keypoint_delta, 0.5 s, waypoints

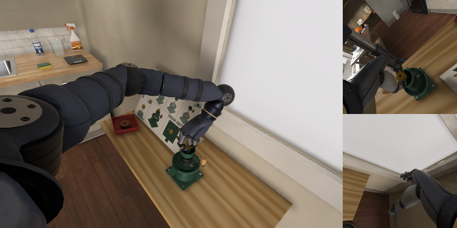R 328 112 124, 0 100 0, 94 0 34, 96, tips 15 -12 123, 21 106 124, 4 106 125, -13 107 122, -28 104 102. L 89 484 477, 1 100 -1, 87 0 49, 23, tips 16 -27 124, 24 -65 126, 7 -65 125, -10 -42 56, -22 -42 51. Camera 661, 3 59 81, 100 -5 0

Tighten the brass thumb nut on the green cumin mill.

R500500500 L501499500486501493512501509t500493498i499505498m500503499r500500500l501501500
